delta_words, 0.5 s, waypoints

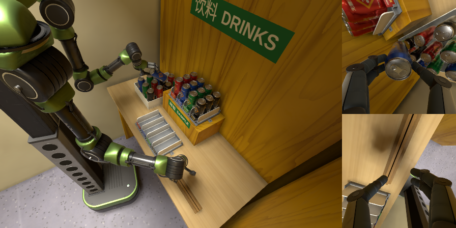R 92 880 323, 0 100 -1, -48 -1 -88, 49, tips 0 -33 145, 12 32 146, -12 33 146. L -76 706 960, 69 65 32, -72 68 17, 49, tips 0 33 145, 12 -33 146, -12 -32 146. Base. Camera 1010, 5 77 64, 100 -6 0

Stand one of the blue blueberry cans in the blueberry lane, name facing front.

R right 0 open 1t500500500i500500500m500500500 L right 10 near 113 tipnear 42 ccw 25 tipright 11 close 15t500479494i500517496m500517496 B500500500
